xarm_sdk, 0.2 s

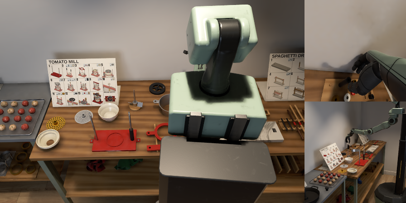R 898 -91 943, 0 0 -100, 92 -40 0, 43, tips 19 25 149, 31 87 150, 8 87 149, -14 49 79. Base. Camera -397 98 1948, 70 7 -72, 9 -100 -2
arm.set_servo_cartesian([898.3, -91.1, 943.4, -180.0, 0.1, 66.3])
arm.set_gripper_position(317)
arm.move_thumb(19.3, 25.0, 148.8)
arm.move_index(30.8, 87.0, 149.7)
arm.move_middle(8.1, 87.2, 149.5)
arm.move_ring(-13.6, 48.7, 79.4)
base.move(0.0, 0.0, 0.0)

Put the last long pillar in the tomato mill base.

arm.set_servo_cartesian([897.5, -91.6, 931.3, -180.0, 0.1, 66.3])
arm.set_gripper_position(322)
arm.move_thumb(19.4, 24.9, 148.8)
arm.move_index(30.8, 86.9, 149.4)
arm.move_ring(-13.6, 48.7, 79.0)
